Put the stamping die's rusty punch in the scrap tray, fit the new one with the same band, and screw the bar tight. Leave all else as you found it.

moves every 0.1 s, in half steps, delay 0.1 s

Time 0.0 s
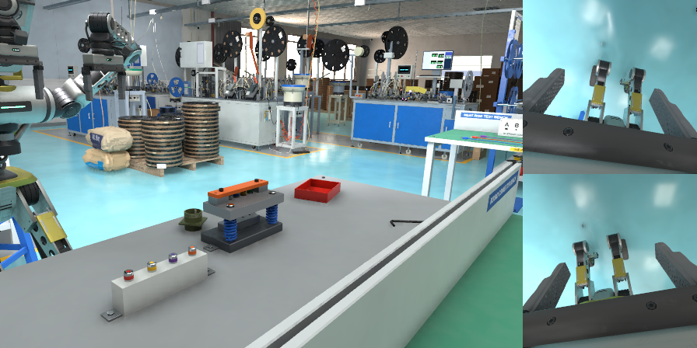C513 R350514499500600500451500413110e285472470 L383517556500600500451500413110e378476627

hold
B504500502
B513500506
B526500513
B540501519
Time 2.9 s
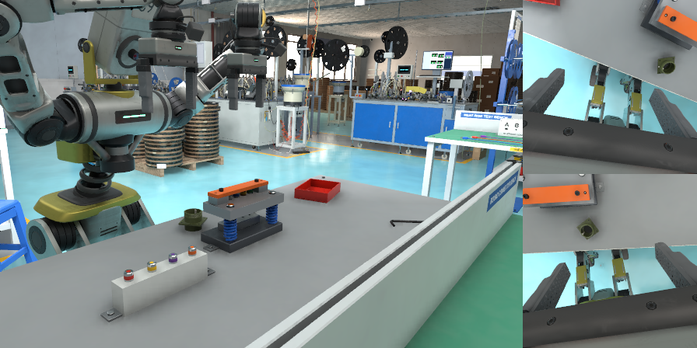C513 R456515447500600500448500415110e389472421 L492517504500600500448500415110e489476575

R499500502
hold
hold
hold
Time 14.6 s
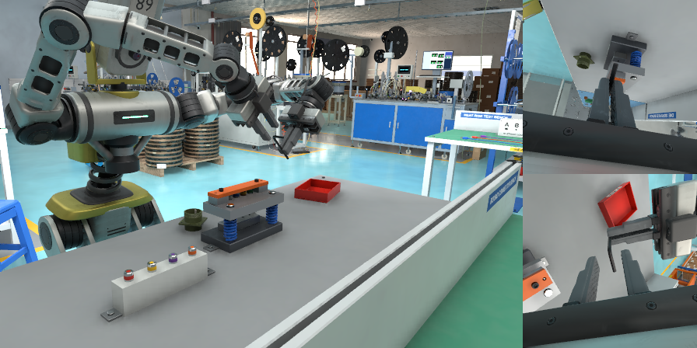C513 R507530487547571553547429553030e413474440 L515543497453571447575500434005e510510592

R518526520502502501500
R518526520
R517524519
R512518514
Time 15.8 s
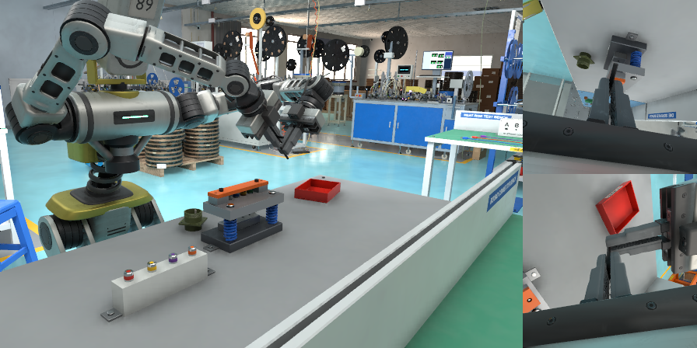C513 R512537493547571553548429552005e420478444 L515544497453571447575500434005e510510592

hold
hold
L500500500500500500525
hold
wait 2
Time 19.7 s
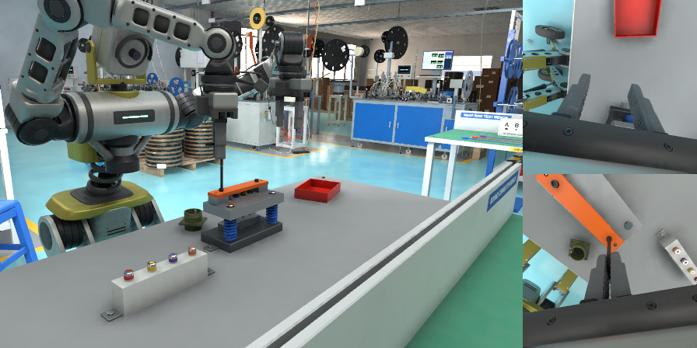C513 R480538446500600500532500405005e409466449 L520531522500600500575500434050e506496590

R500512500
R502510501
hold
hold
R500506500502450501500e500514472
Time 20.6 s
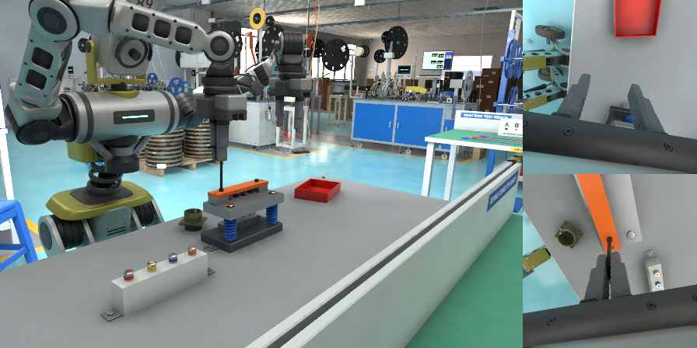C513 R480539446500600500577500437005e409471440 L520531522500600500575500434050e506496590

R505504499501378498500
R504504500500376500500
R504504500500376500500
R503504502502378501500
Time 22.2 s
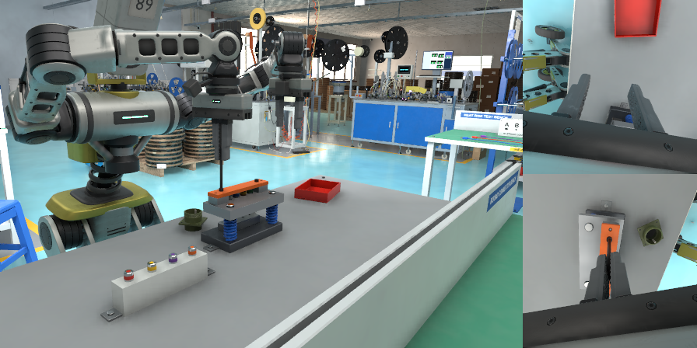C513 R481539448500600500404500527005e413491424 L520531522500600500575500434050e506496590

R496502500500378500500
R497502498502378501500
R497502498502378501500
R498502496502378501500e500516493
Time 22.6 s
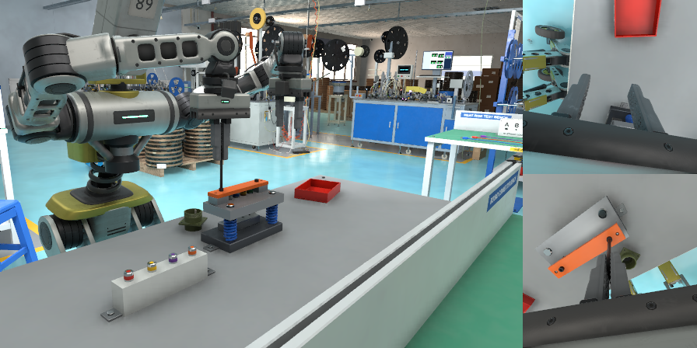C513 R480539448500600500418499442005e414495422 L520531522500600500575500434050e506496590

R498502496501378498500
R500502496500380500500
R500500496500388500500
R501492498500428500500
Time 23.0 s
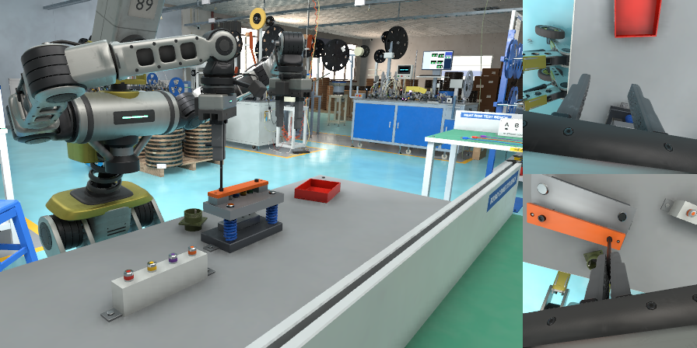C513 R479539447500600500482500402005e414499421 L520531522500600500575500434050e506496590

R500484500500480500500
R501486503500542500500
R501494503500590500500e494478506
R501500503500612500500
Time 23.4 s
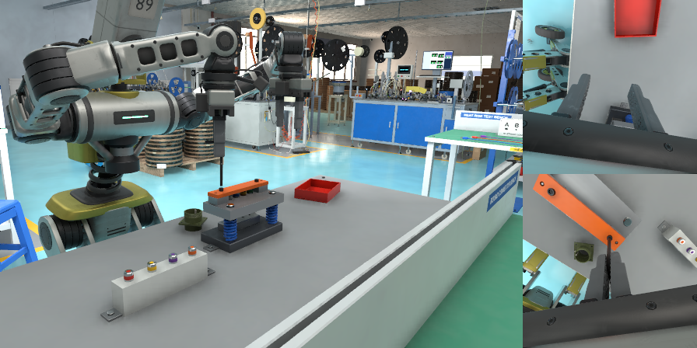C513 R480537447500600500512500401005e415499421 L520531522500600500575500434050e506496590

R501500503500616500500
R501502505500616500500
R502500504500616500500
R503500502500616500500
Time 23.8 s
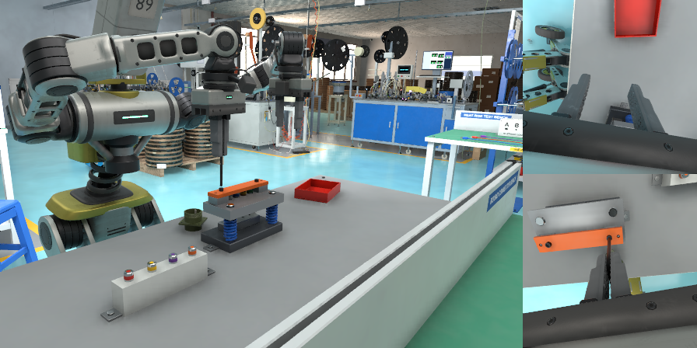C513 R480537448500600500434500425005e414495422 L520531522500600500575500434050e506496590

R504500500500616500500e497480510
R506500501500616500500
R504500500500616500500
R503502499498616499500
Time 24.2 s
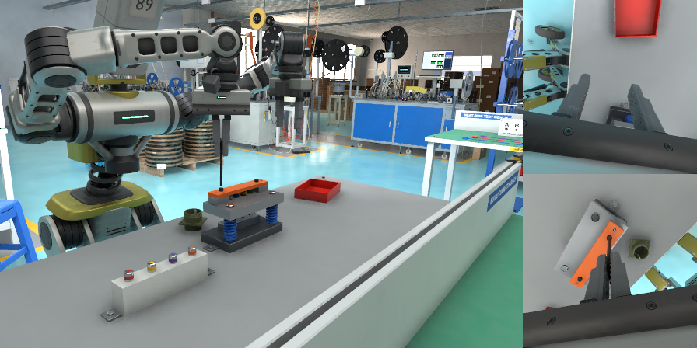C513 R481537448500600500401500489005e413491424 L520531522500600500575500434050e506496590

R504502498500618500500
R504500498500616500500e495476513
R502500497500616500500
R502500497498616499500
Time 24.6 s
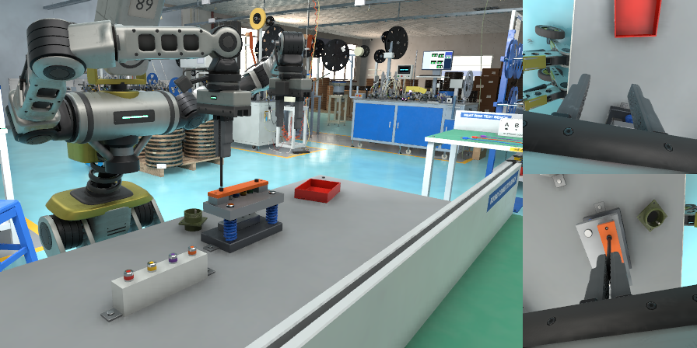C513 R481537448500600500434499575005e413487426 L520531522500600500575500434050e506496590

R502500497500616500500
R500500496500616500500
R498500496500616500500
R498500496500618500500
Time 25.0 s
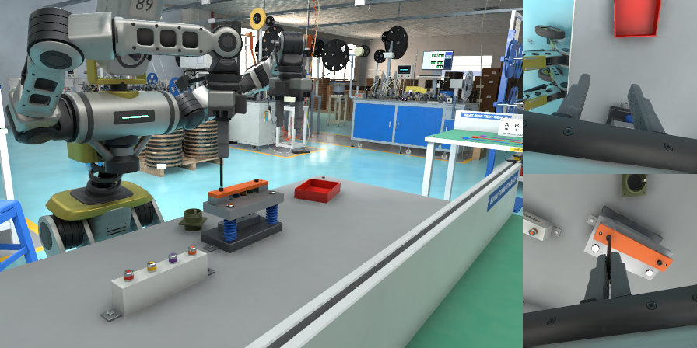C513 R482537447500600500513500599005e412483429 L520531522500600500575500434050e506496590

R498500496500610500500
R499500497500568500500
R500500500500526500500
hold
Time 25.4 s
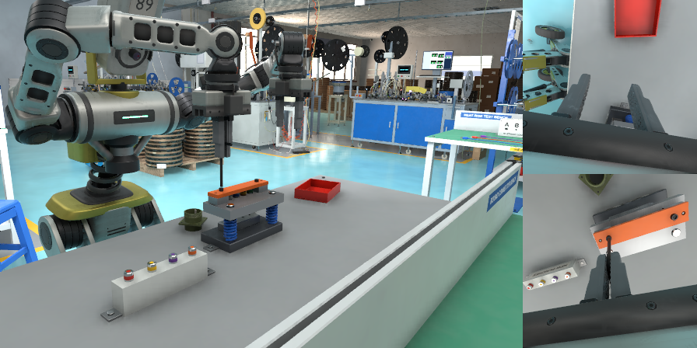C513 R481537446500600500575500566005e411480431 L520531522500600500575500434050e506496590

hold
R498502499
R498504499
R498508499
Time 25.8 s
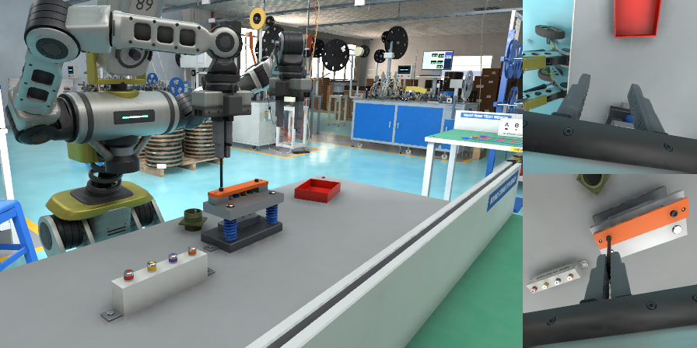C513 R481537446500600500577500564005e411480431 L520531522500600500575500434050e506496590

R500510500
hold
R500502500
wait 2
R502502501500454500500
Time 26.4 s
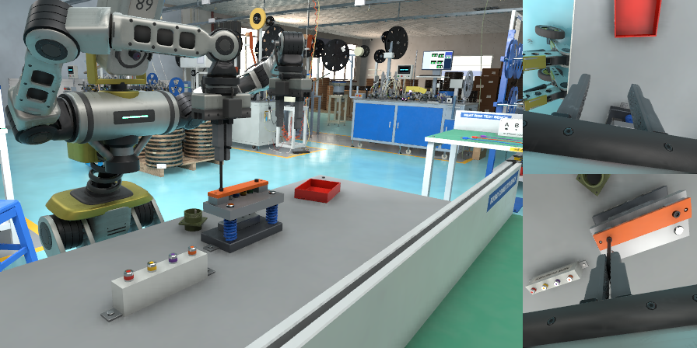C513 R481539446500600500577500564005e411480430 L520531522500600500575500434050e506496590

R502502504500406500500
R502502504500384500500
R500502504502384501500
R500502504502384501500e504520489
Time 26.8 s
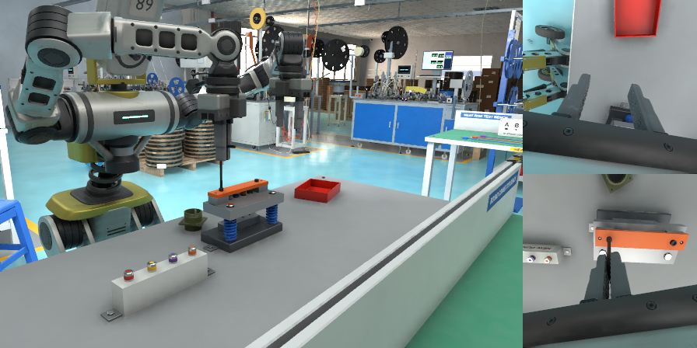C513 R482539447500600500533500595005e412484428 L520531522500600500575500434050e506496590

R500502504500382500500
R498502503500382500500
R498502503500382500500
R496502502502384501500
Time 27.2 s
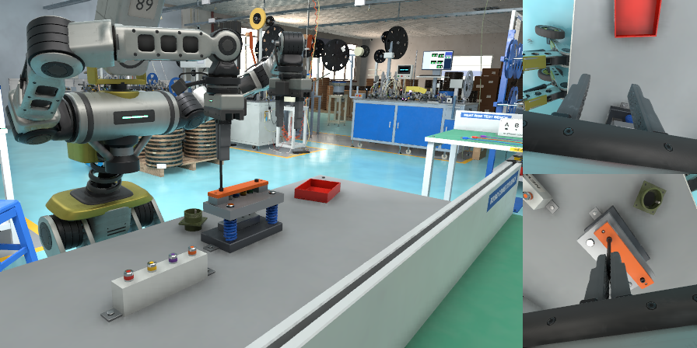C513 R481539447500600500451500587005e413488426 L520531522500600500575500434050e506496590

R496502502502384501500e503518490
R496502502502382501500
R495502501500382500500
R496500500500384500500
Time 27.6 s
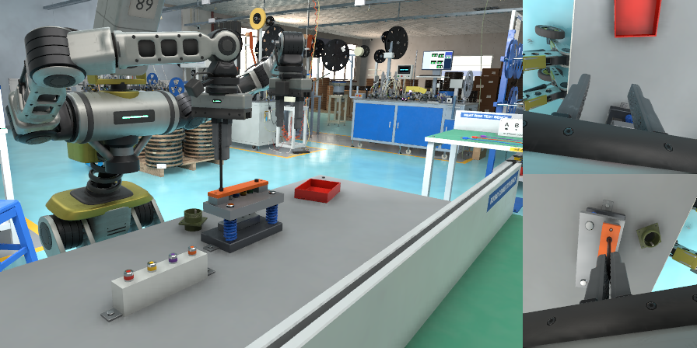C513 R481539448500600500402500520005e413492424 L520531522500600500575500434050e506496590

R496500500502384501500
R497500498502384501500e500514493
R497500498500384500500
R497500498500384500500
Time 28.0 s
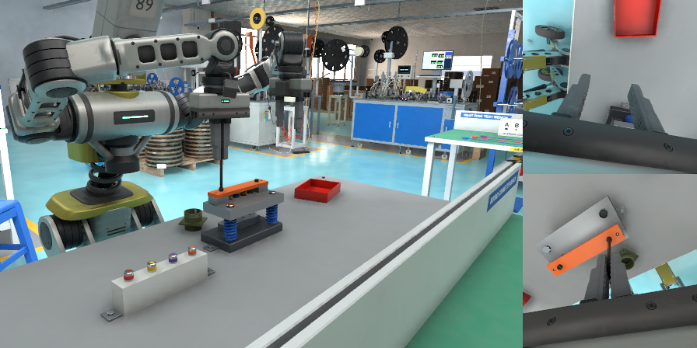C513 R480539448500600500420500439005e414496422 L520531522500600500575500434050e506496590

R498500496500384500500
R498500496502384501500
R500500496500392500500
R499492497500430500500
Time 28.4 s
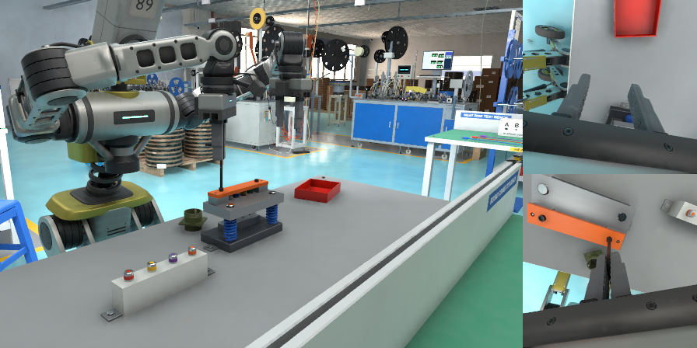C513 R479539447500600500493500400005e414500420 L520531522500600500575500434050e506496590

R500484500500482500500e501486505
R501486503499546502500
R500494504499594502500
R500500504500616500500
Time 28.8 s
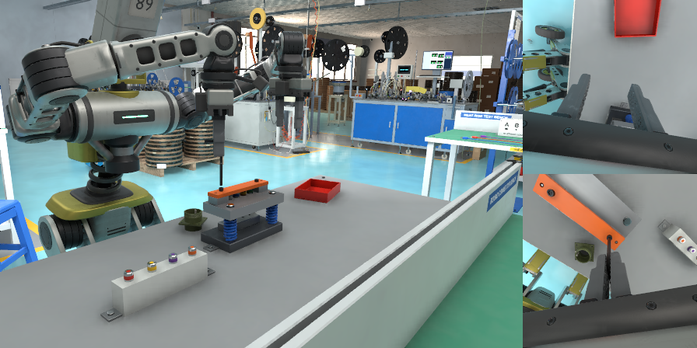C513 R479536447500600500509500400005e414498421 L520531522500600500575500434050e506495590

R501500503500620500500
R502500504500620500500e498482508
R504500505500620500500
R503500502500620500500
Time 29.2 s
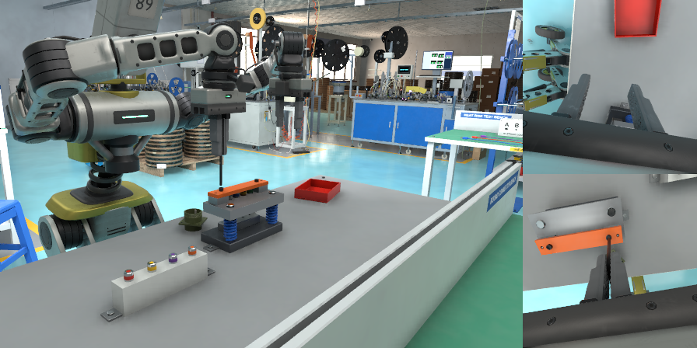C513 R480536448499600500430500428005e414495422 L520531522500600500575500434050e506496590

R504502500500622500500
R504502500500622500500e497478510
R504500500498620499500
R505500499498620499500
